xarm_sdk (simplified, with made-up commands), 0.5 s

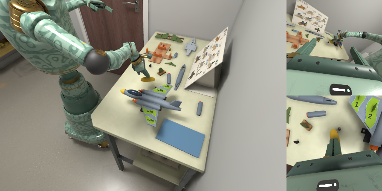R 513 -218 891, 45 -7 -89, -17 -99 -1, 2. L 324 239 1128, 54 -84 -12, -77 -54 35, 110. Base. Camera 337 -935 1540, 13 65 -75, 98 -22 -2
right.set_servo_cartesian([513.5, -218.4, 891.1, -179.4, -27.3, -10.0])
right.set_gripper_position(14)
left.set_servo_cartesian([324.3, 239.0, 1128.2, 108.9, -68.4, 15.0])
left.set_gripper_position(850)
base.move(0.0, 0.0, 0.0)

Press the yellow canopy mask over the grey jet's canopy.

right.set_servo_cartesian([436.5, -307.3, 954.9, -179.4, -27.1, -31.8])
right.set_gripper_position(4)
left.set_servo_cartesian([324.5, 239.3, 1128.3, 109.0, -68.4, 14.9])
base.move(0.2, -0.1, 0.0)
